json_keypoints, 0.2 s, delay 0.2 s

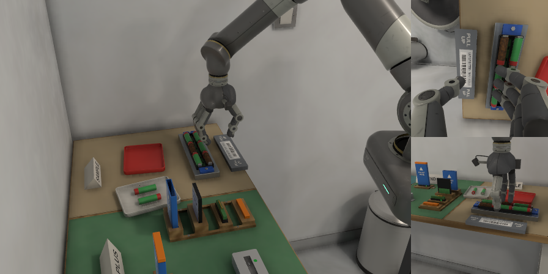R 525 -365 83, 0 0 -100, 96 28 0, 63, tips 0 -44 176, 30 42 178, 0 42 178, -30 42 178. Camera 527 795 715, 3 -87 -49, -100 -3 -1
{"arm": {"points": [525.5, -365.2, 202.9, 485.4, -376.8, 83.0, 564.9, -353.5, 82.8], "thumb": [0.0, -44.0, 175.7], "index": [30.3, 42.0, 178.0], "middle": [0.0, 42.1, 178.0], "ring": [-30.3, 42.1, 178.0]}}

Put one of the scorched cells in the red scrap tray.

{"arm": {"points": [560.9, -360.0, 202.7, 520.7, -371.7, 82.8, 600.5, -348.3, 82.6], "thumb": [0.0, -44.4, 175.7], "index": [30.3, 41.9, 178.0], "middle": [0.0, 42.0, 178.1], "ring": [-30.3, 42.2, 178.0]}}
